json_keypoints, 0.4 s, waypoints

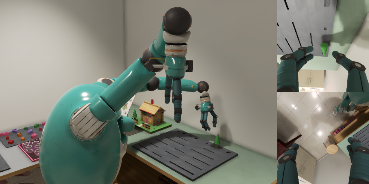R 307 -437 525, 0 0 -100, 0 100 0, 126, tips 0 -75 146, 12 74 147, -12 74 147. L 636 330 132, 21 -27 -94, 78 62 -1, 50, tips 0 34 145, 12 -33 146, -12 -33 146. Base. Camera 200 -1184 789, 1 96 -28, 100 -1 0
{"right": {"points": [306.9, -437.0, 644.8, 307.2, -510.0, 524.7, 307.3, -363.9, 524.8], "thumb": [0.0, -74.9, 145.6], "index": [11.5, 73.6, 146.7], "middle": [-11.5, 73.6, 146.7]}, "left": {"points": [611.4, 362.5, 245.4, 663.4, 352.1, 132.3, 609.1, 308.6, 132.7], "thumb": [0.0, 33.7, 145.3], "index": [11.5, -32.9, 146.2], "middle": [-11.5, -33.1, 146.3]}, "base": [0.0, 0.0, 0.000]}

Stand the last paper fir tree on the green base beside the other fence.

{"right": {"points": [306.4, -436.7, 644.9, 306.7, -509.7, 524.9, 306.8, -363.6, 525.0]}, "left": {"points": [632.8, 347.2, 226.0, 686.0, 337.4, 113.4, 632.0, 293.6, 113.2], "thumb": [0.0, 33.8, 145.2], "index": [11.5, -33.0, 146.2], "middle": [-11.5, -33.5, 146.1]}, "base": [0.1, 0.0, 0.000]}
